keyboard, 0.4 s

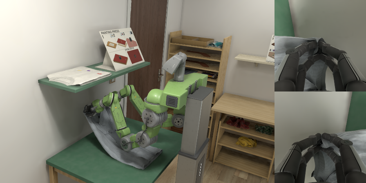R -206 779 1950, -72 56 41, 49 83 -28, 0, tips 18 -4 147, 18 12 146, -18 8 148, -18 -7 147. L -313 779 1763, -72 56 41, -49 -83 28, 0, tips 18 1 147, 18 -15 146, -18 -5 147, -18 4 147. Base. Camera 1854, 2 33 94, 100 -5 0

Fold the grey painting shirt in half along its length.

R> d7 r27 s5 i1 j2 L> d6 r28 s5 i1 j2
